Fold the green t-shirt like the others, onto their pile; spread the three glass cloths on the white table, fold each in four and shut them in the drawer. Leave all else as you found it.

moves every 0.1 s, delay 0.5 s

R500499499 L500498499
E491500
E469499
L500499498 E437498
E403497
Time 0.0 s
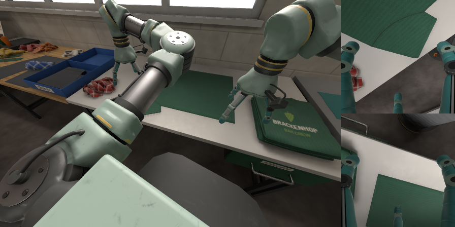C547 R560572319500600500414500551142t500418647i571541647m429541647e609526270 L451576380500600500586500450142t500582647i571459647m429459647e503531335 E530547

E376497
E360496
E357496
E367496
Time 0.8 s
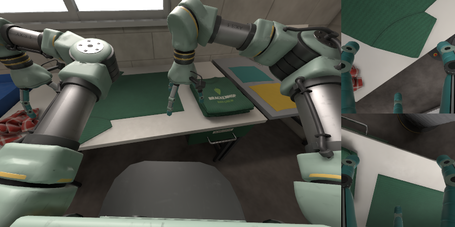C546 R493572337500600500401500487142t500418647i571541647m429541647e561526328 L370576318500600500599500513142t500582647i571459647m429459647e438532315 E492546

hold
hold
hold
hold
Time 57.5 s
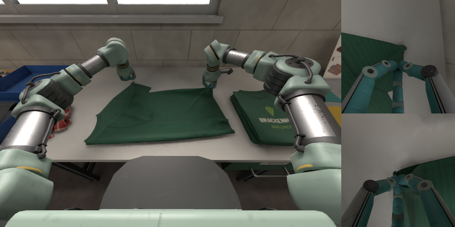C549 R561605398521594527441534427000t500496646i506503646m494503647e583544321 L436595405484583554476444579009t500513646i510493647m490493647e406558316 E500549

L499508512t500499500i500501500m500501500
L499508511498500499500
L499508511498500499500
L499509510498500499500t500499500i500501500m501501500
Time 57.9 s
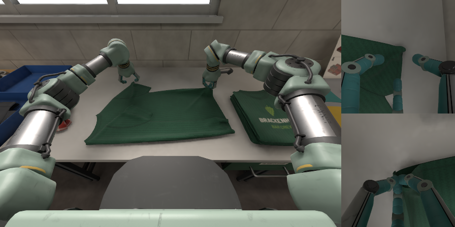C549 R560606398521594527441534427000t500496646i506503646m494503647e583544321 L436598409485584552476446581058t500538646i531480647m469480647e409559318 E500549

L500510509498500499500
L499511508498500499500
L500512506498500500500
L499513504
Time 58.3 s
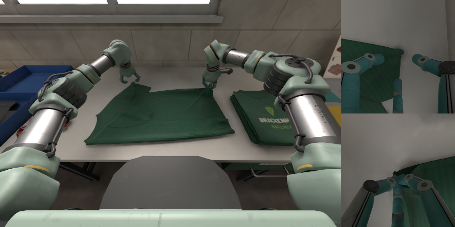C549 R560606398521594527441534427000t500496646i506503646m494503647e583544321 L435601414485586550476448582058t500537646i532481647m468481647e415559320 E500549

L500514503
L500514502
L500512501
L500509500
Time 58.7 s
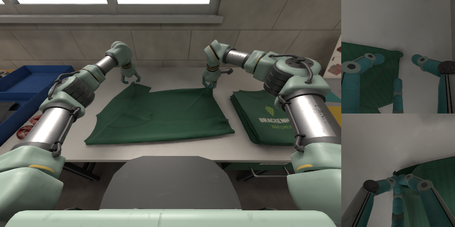C549 R560606398521594527441534427000t500496646i506503646m494503647e583544321 L435605417486587547475451584057t500536646i532482647m469482647e421559322 E500549

L500507499
L500506498
L501505497
L500504497
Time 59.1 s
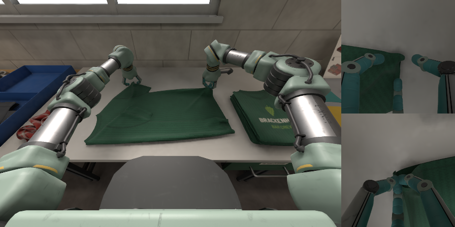C549 R560606398521594527441534427000t500496646i506503646m494503647e583544321 L435610419486588546475452584057t500536646i532482647m469482647e425561323 E500549

hold
Li499500500
hold
hold
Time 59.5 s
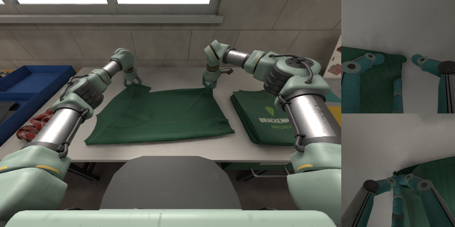C549 R560606398521594527441534427000t500496646i506503646m494503647e583544320 L435613420486587546475451584057t500536646i532482647m469482647e427562323 E500549

L500500497t500496500i495502500m504502500
L501500496
Lt500496500i495502500m504502500
L501500495t500496500i495502500m504502500
L500500495t500496500i496502500m504502500
L500500495t500496500i496502500m504502500
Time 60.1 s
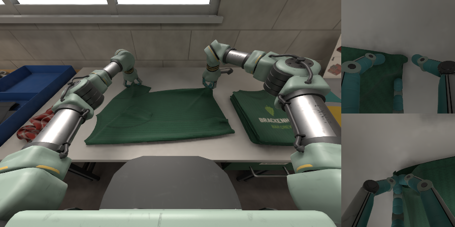C549 R560605398521594527441534427000t500496646i506503646m494503647e583544321 L435613420486587546475451584056t500536646i531483647m469482647e427563323 E500549

Lt500496500i496502500m504502500
L500500496t500496500i496502500m504502500
L500500496t500496500i496502500m504502500
L500500496t500496500i496502500m504502500
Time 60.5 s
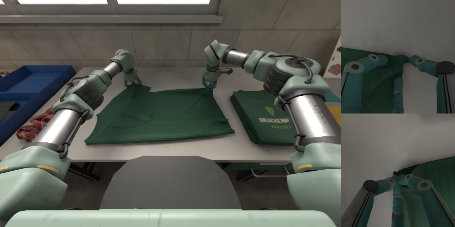C549 R560606398521594527441534427000t500496646i506503646m494503647e583544321 L435614419486587546475451584043t500531646i525486646m474486646e426563323 E500549

Lt500496500i496501500m504502500
L501499496t500496500i496501500m504501500
L501499496t500496500i496501500m504501500
L501500496t500496500i496501500m504502500
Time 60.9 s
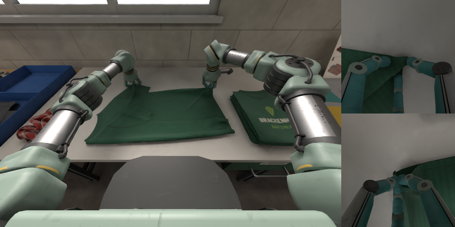C549 R560606398521594527441534427000t500496646i506503646m494503647e583544321 L435614419486587546475451584034t500526646i522488646m478488646e425564322 E500549

L501500496t500496500i496502500
Lt500496500i496502500m504502500
L500500496t500496500i496502500
L500500496t500496500i496502500m504502500
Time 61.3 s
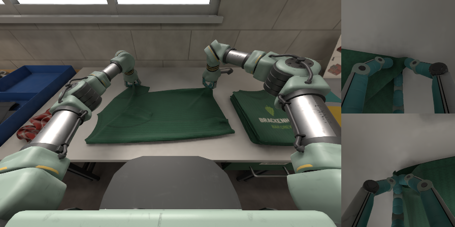C549 R561605398521594527441534427000t500496646i506503646m494503647e583544321 L435614418486587546475451584023t500521646i517491646m483491646e424564322 E500549

L500500496t500496500i496502500m504502500
L500500496t500496500i496502500m504502500
L500500496t500495500i496502500m504502500
L500500496t500494500i495502500m505502500
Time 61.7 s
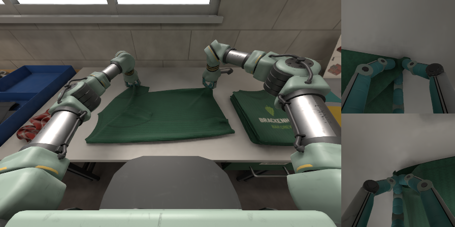C549 R560605398521594527441534427000t500496646i506503646m494503647e583544321 L436615418486587546475451584015t500516646i513493646m486493646e424565322 E500549

Lt500494499i494502499m506502499
Lt500498499i498500499m507502499
L500501497m507503499
Lt500491496i489505495m510505495
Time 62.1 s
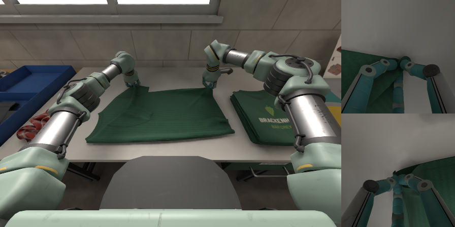C549 R561605398521594527441534427000t500496646i506503646m494503647e583544321 L436615417486587547475451584008t500513647i510495647m489495647e423565322 E500549

Lt500478488i473513482m525513481
Lt500467477i462520465m536519464
Lt500464473i459522458m539521457
Lt500465473m539521458
L499498497
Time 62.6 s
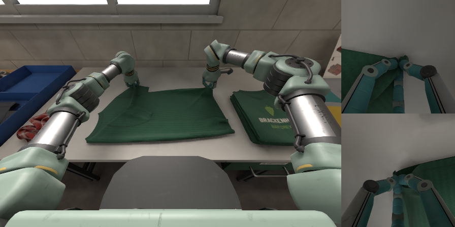C549 R560606398521594527441534427000t500496646i506503646m494503647e583544321 L436615417486587547475451584004t500511648i510497648m492497648e422565322 E500549

L500495495
L500489491
L501483488
L501478485
L500477484
L501476483
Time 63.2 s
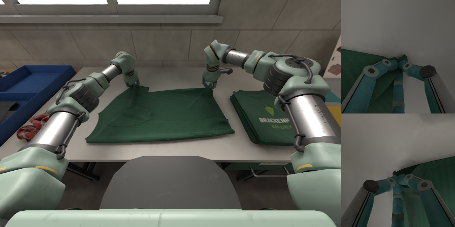C549 R560606398521594527441534427000t500496646i506503646m494503647e583544321 L436615416486587547475451584001t500510647i508497647m493497647e422565321 E500549

L501477483
L502477483
L502478483
L502479484
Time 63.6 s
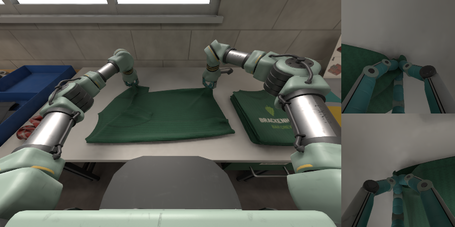C549 R561606398521594527441534427000t500496646i506503646m494503647e583544320 L436610413486587547475451584001t500510647i508497647m493497647e418564320 E500549

L501482486
L501487490
hold
hold
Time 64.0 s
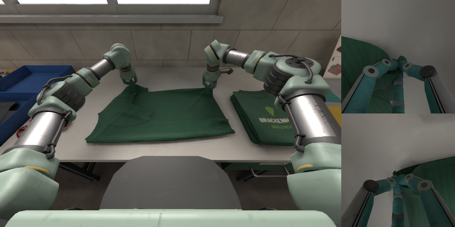C549 R561605398521594527441534427000t500496646i506503646m494503647e583544321 L437603408486587547475451584001t500509647i508497647m493497647e412562319 E500549

hold
hold
R500497496 L501493494e499496499
R500495494501499500500 L502487489e496491499
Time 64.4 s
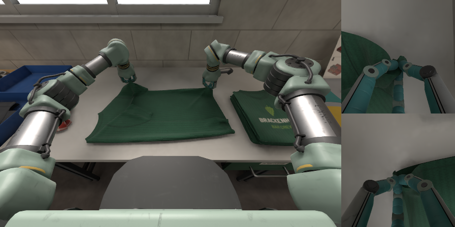C549 R561605398521594527441534427000t500496646i506503646m494503647e583544321 L437598404486587547475451584001t500509647i508497647m493497647e409560318 E500549

R501492491503498500500 L502479482
R502490488504497500500 L503473476
R503489486504497500500 L503471471
R502490484504496500500 L503470468
R502491483505496500500 L503473466
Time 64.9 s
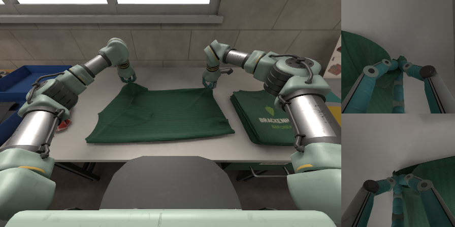C549 R560606398521594527441534427000t500496646i506503646m494503647e583544320 L437598403486587546475451584001t500509647i508497647m493497647e408559317 E500549

R502492482505496500500 L504476465
R502493481505496500500 L504481462
R502495480505496500500 L505486460
R503497479506496501500 L504492458499502500500
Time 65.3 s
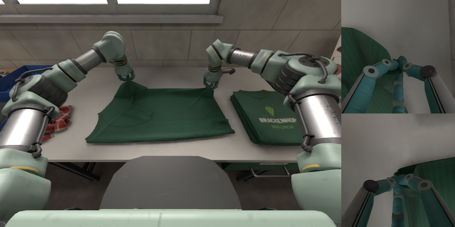C549 R561603395521593531444537426000t500496646i506503646m494503647e588542318 L438590396486587547475451584001t500509647i508497647m493497647e404554315 E500549

R502499479507496501500 L505497458500503500500
R502500479507496502500 L505502458500504500500
R502501479507496502500 L505504458500504500500
R503502480507496502500i464478461 L504507458500504500500
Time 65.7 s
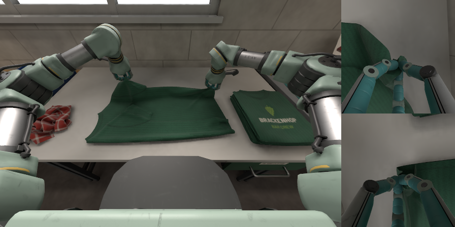C549 R561600390519591537447542426000t500496646i506503646m494503647e596540315 L439582385486587547475451584001t500509647i508497647m493497647e398549312 E500549

R503503479507496502500t500530476e520505486 L505508458500504500500
R503504479508496502500 L505510459500504500500
R502504479508496502500 L505511459500504500500
R503506479508496502500 L505513460500504500500
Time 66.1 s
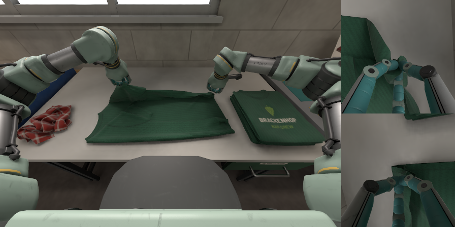C549 R562600383516587546450547427000t500496645i505504646m496504647e606541309 L441582371488587548479450584001t500509647i508497647m493497647e390546306 E500549

R503506480508496502500 L505516461500504500500
R503507481508497503500t500528478i465480464m535479462 L504520463501504500500
R503508482508497503500t500522483i471483473m530483471 L504524466501503500500
R502510483508497504500t500516488i477487481m523487480 L503527469501503500500
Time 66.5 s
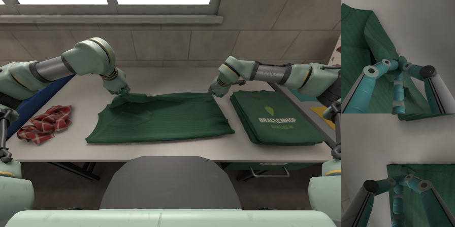C549 R563602378513584553452552429000t500496645i505504646m495504647e611542305 L442585359489587549482450585001t500509647i508497647m493497647e386546303 E500549

R502510485507497504500t500510493i485492489m516491488 L503530471501503500500
R502512486507497504500t500504497i493497495m508496494 L503532474501503500500
R501511487507497503500t500500499i498500499m503500498e511508488 L503533477501503500500
R499509490506497502500t500500499e504490495 L502529481
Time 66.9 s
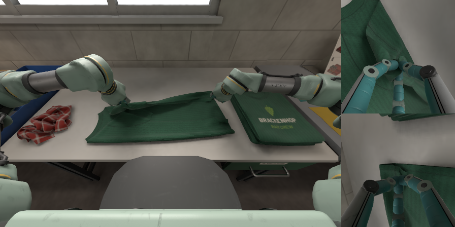C549 R564604372508579561453557432000t500496645i505504646m495504647e618546300 L444591347492586550486449585001t500509647i508497647m493497647e382547300 E500549

R500506493i497500499e498473501 L501523486501502500500
R501502496502499501500e494472504 L501514491
L500507495
Rt500498501i499501501m501501501
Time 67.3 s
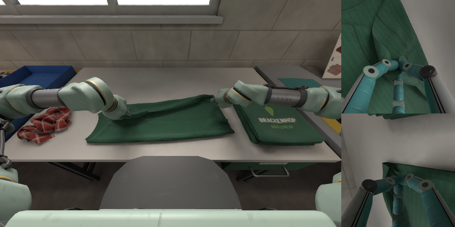C549 R564608367502573568453561436000t500494645i507504646m493504647e624552294 L445602338493585552489448585001t500509647i508497647m493497647e380555298 E500549

hold
Rt500499501m502500500
Rt500501501i498500500
hold
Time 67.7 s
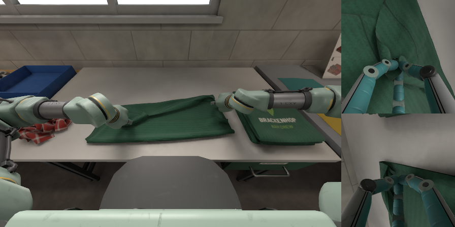C549 R565610366500571570454563437000t500493645i507505646m493505647e624545294 L445608334494585553490447584001t500509647i508497647m493497647e379559297 E500549

Rt500503500
Rt500505496i491495494m510495494 L499499500
R500499500t500517488i475486480m526486480
Rt500521485i471484474m530484474
Rt500514491i479489483m522489483
Rt500507496i487493491m514493491
Rt500500499i496498498m505498498
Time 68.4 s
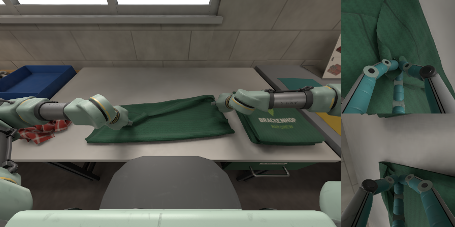C549 R565610365500571570453562437001t500493647i507506648m493506648e623543294 L445609334494585553490447584001t500509647i508497647m493497647e379560297 E500549

Rt500498500i498499498m503499498
R500497498499500500500t500496501i500501499m500500499 L500495500
R500495497497499500500t500485502i512507501m488507501 L500490503
R501491496495499499500t500474502i524515502m475515502 L499481508
R502487494492498499500t500473501i526515501m473516501 L498473514499499500500
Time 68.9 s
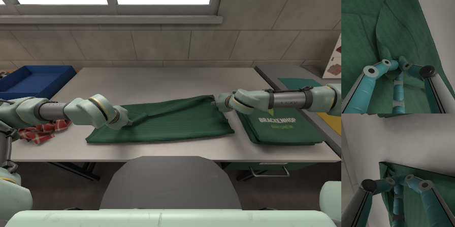C549 R565610366500571570453562437000t500494644i506504646m495505646e623543294 L445609335494585553490447584001t500509647i508497647m493497647e379560297 E500549

R502485493490498498500m481511500 L497468519e501483503
R503483492489498498500m491504499 L497466523498498500500e503484505
R502483492489497498500i503501499 L497467526e504486506
R502482492488497499500 L496468529498498500500
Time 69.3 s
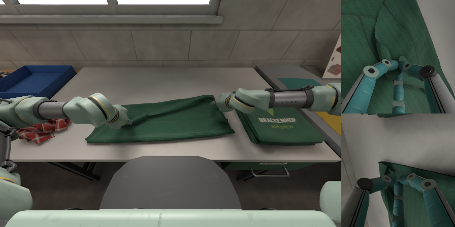C549 R565610365500572569454561436013t500484646i512508647m489508647e623543294 L445607335494585553490447584001t500509647i508497647m493497647e379559297 E500549

R502482491487497499500t500501500i499499500m500499500 L496472531
R503481491487497498500m501499499 L495476534499498500500
R503481491487497498500i499499500 L495480536499498499500
R503481491487497498500 L495482538
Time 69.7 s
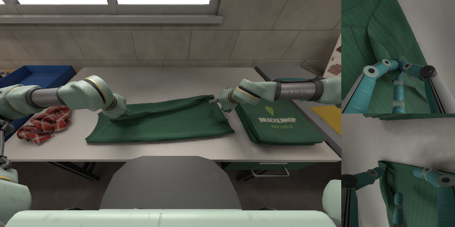C549 R566606363500579561456555429062t500462647i534521647m467520648e623538293 L444598342493586551489448585001t500509647i508497647m493497647e379554298 E500549

R503482492488497498500 L495485539499499499500
R502482492488497498500 L495486539499499500500
R502483492489497499500 L495489540499499500500
R502484492489498499500 L494491540499498500500
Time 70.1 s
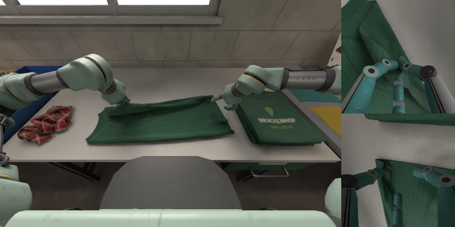C549 R567600360500588548460544419061t500462647i533520647m467519647e622531292 L443589354492587549487450586001t500509647i508497647m493497647e382549301 E500549

R502486493490498499500 L495493537
R501488494492498499500 L496495530
R500491495e493491502 L497497521
hold
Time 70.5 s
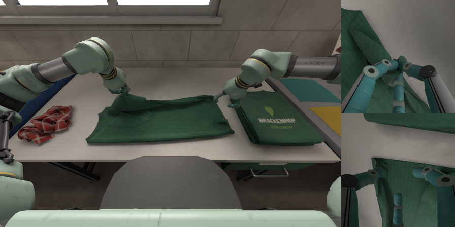C549 R567596358500593537463535414060t500462647i533519647m467519647e621527292 L441586365492588547486452587001t500509647i508497647m493497647e385549303 E500549

R500496498499500500500
Lt500466474
hold
hold
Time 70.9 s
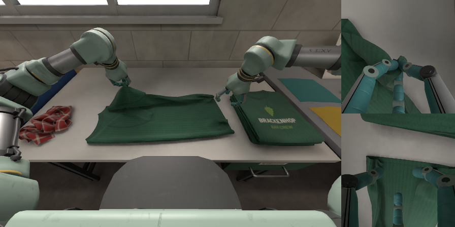C549 R568592355500596527466525409060t500462647i533519647m467519647e619523292 L440584378492588546484453587001t500509647i508497647m493497647e391549308 E500549

L500499494
R500499499 L501500487
L501502478501501500500
L502504471502501500500
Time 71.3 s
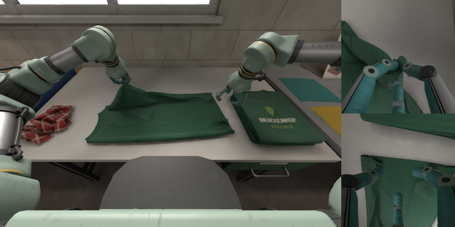C549 R568590355500597526466524409060t500462647i533519647m467519647e619521292 L439583379492588547484453587001t500509647i508497647m493497647e392549308 E500549

L503507467503501501500
L503509466503501501500
L503511466503502500500
L503513467503502500500
L503516468503502500500
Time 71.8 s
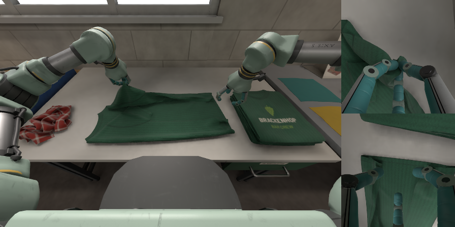C549 R568590355500597526466524409060t500462647i533519647m467519647e619521292 L440584376492588547485452586001t500509647i508497647m493497647e390549307 E500549

L503518469
L503520472503502500500
L503523474503502501500
L502526476503502501500
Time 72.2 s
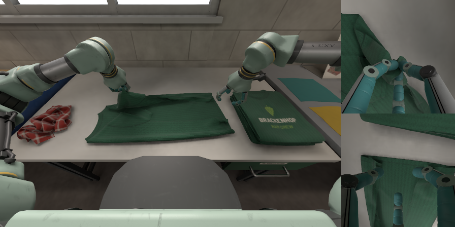C549 R568590355500597526466524409060t500462647i533519647m467519647e619521292 L441586366492586550486449585001t500509647i508497647m493497647e385550303 E500549

L502527479
L502529481503501500500
L502529483503501500500
L501526486
